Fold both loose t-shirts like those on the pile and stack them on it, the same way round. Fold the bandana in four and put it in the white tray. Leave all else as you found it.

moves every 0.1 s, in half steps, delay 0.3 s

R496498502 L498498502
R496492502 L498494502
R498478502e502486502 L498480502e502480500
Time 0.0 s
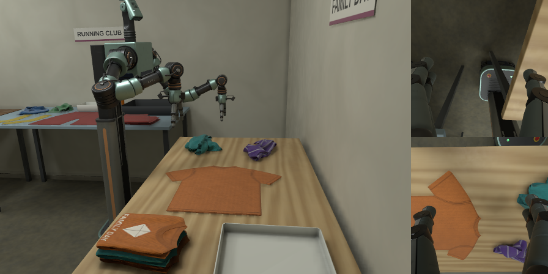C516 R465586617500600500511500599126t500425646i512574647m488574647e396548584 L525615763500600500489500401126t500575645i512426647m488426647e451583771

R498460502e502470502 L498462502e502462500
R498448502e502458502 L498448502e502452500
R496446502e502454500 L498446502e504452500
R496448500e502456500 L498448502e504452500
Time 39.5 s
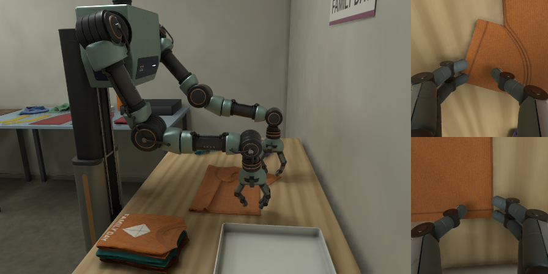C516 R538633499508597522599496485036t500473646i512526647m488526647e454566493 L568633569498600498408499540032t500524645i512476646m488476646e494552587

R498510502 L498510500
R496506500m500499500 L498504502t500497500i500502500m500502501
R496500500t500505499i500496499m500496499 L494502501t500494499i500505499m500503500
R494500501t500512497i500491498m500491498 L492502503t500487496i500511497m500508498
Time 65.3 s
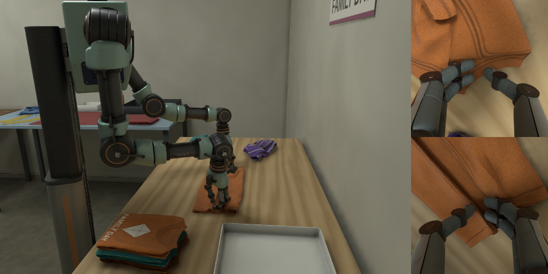C516 R506636510493597524562524425013t500484645i512515647m488515646e434570473 L520637602503599490430509571013t500514645i512485647m488485647e443561587

R517500496500488496500 L470502497498486502500t500504502
R517500496500488496500 L468502499500486502500t500505501
R519498496502486496500 L468502499500486502500
R516498498502486496500 L468502497498486502500
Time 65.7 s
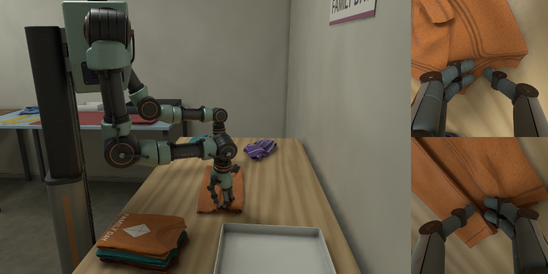C516 R509636508493597525569523431013t500484645i512515647m488515646e437571472 L515637602504599490423509564012t500514645i512485647m488485647e438564586

R516498498500488496500 L470502497498486502500t500504501
R516498500500488496500 L470502497498488502500
R514498500502488498500m500502501 L472502497498488502500
R512500499502490498500m500501500 L474502495498488502500
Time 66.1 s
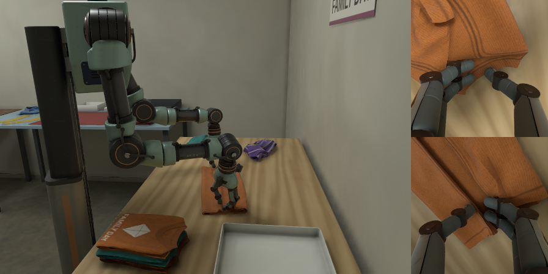C516 R513636508493597525576522439013t500484645i512515647m488514646e441571470 L509637602504599490418509556014t500516645i512485647m488485647e432566586

R512498499500492498500 L478502496500490502500
R508498499500492498500 L480502496500492502500
R504498500m500502501 L486502497
Rm500501500
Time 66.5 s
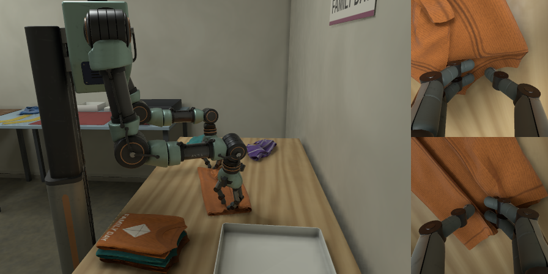C516 R517636508492596525581521445013t500484645i512515647m488514646e445571470 L505637601504599489413509549014t500516645i512485647m488485647e427568585

L494502499
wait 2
R504500500500496498500 L488502497498496500500t500503502
R508500499500494498500 L482502496498492500500
R512498499502492496500m500500501 L476502495498490502500
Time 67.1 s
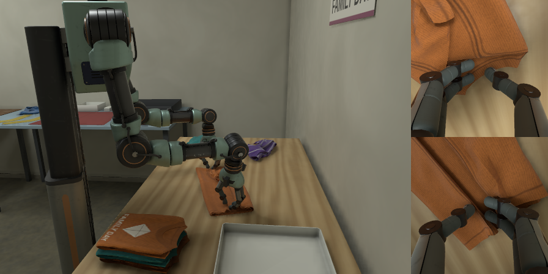C516 R518636508492596525583520447013t500484645i512515647m488515646e446570470 L503637601504599489412508547014t500516645i512485647m488485647e425568584

R512498501502490496500 L475502493498490502500
R514498501500488496500 L475502491498488502500
R514498501500488498500 L473502491498488502500
R514500503502488498500 L471502491498486502500
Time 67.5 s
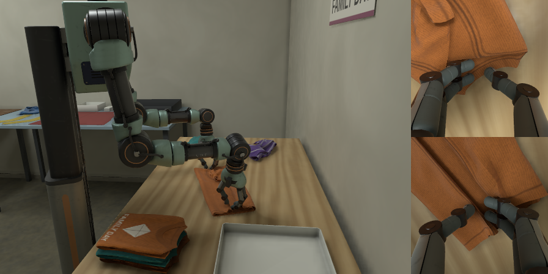C516 R519636508493596525585520450013t500484645i512515647m488515646e448570470 L501637600504599489410509543014t500516646i512485647m488485647e423569584

R516500504502488496500m500502500 L469502491498486502500
R518498504502486496500 L469502491496486502500t500504501
R518498504502486496500 L467502488496486502500
R517498506502484496500 L467502486496484502500
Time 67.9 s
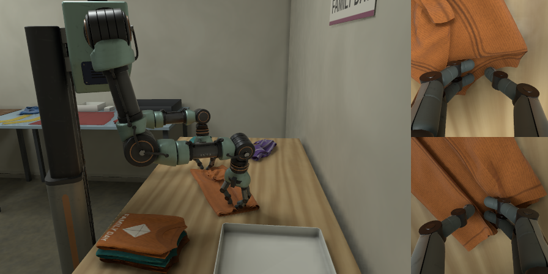C516 R522636508492596526589519458013t500484645i512515647m488514647e451570471 L496637599504599488407508535014t500516646i512485647m488485647e418570583

R517498506502484496500 L467502486496484502500
R519498506503484494500 L465502486496482502500t500503500
R519500508503484494500 L465502484496482504500
R519500510503484494500 L466502482496482504500t500502500
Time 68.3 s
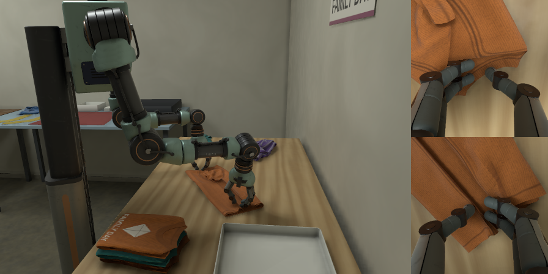C516 R527636510492596527594516469013t500484645i512515647m488515646e455569471 L490637596505599485403508523015t500517646i512485647m488485647e412571582

R519498510502484496500m500501501 L466500480494482501500
R519498510502482496500 L466500480494482501500
R519498512503482494500 L466500480494482503500t500501501
R519500514503482494500 L466500478494482503500
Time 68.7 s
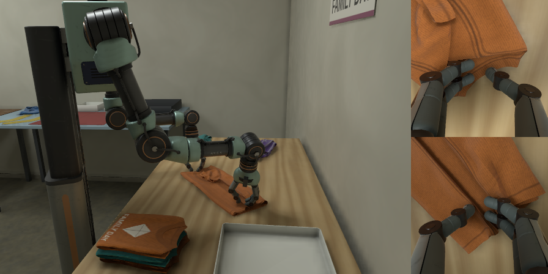C516 R530636511492596527597514479013t500484645i512515647m488515646e460568472 L485637593505599484401507513016t500517645i512485647m488485647e406571580

R517500514503482494500 L468498476494482503500
R516498516505482494500m500502501 L468498476494482503500t500500501
R516498516505484494500 L470500477494482501500t500499500
R516500516504484496500 L470500477494480501500
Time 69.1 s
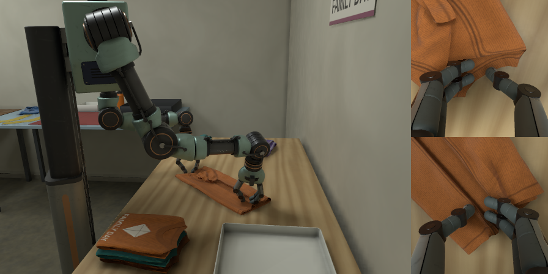C516 R535636514491596528599511494013t500484645i512515647m488514646e465566474 L478637588506598480400506498016t500517646i512485647m488485647e399571578

R514500518502482496500 L473498475492482503500t500499499m500500499
R514500518503482494500 L473498473492482503500
R514500520505482494500m500503501 L475498473492482503500
R514500518505482494500 L475498473492482503500
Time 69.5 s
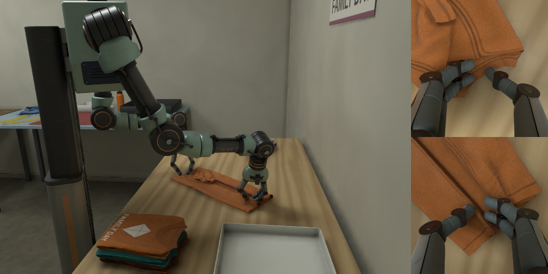C516 R539636517491595530600508505013t500484645i512515647m488514647e469564476 L473637584508597477401505486015t500517646i512485647m488485647e392570575

R512500517505484494500 L477498473492484503500m500500501
R512500519503484494500 L479498474492484503500
R510500519505484494500 L479498474494484503500
R508500519504484496500 L481498474494484503500
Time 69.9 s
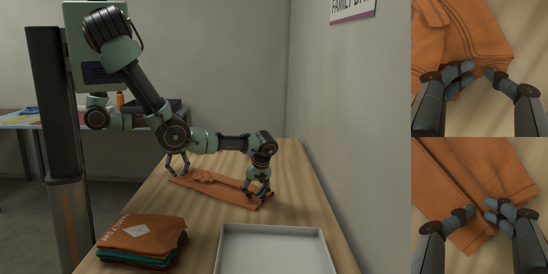C516 R542636521491595531598503519013t500484645i512515647m488514647e474562479 L467637578509595472404500472015t500516645i512485647m488485646e387569573

R508500519504484496500m500503501 L481498474492484503500
R508500521503484494500m500504501 L482498476491484505500
R506500519503486494500 L484498476491486505500
R504500519504488496500 L484498476492488503500
